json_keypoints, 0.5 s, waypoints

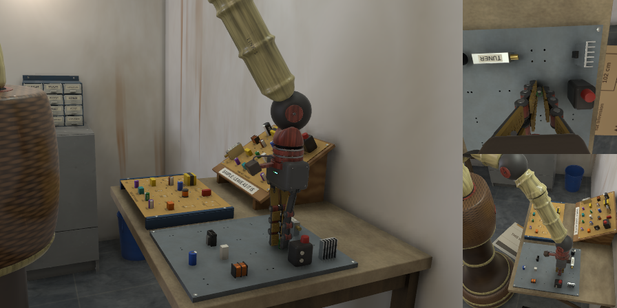R 525 -434 24, 0 0 -100, -31 -95 0, 10. Camera -152 -984 412, 67 71 -23, 73 -68 4
{"arm": {"points": [525.5, -433.5, 144.3, 529.9, -419.3, 24.2, 520.7, -448.1, 24.3]}}

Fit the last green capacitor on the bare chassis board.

{"arm": {"points": [525.4, -424.6, 162.6, 528.2, -415.2, 42.6, 522.1, -434.3, 42.6]}}
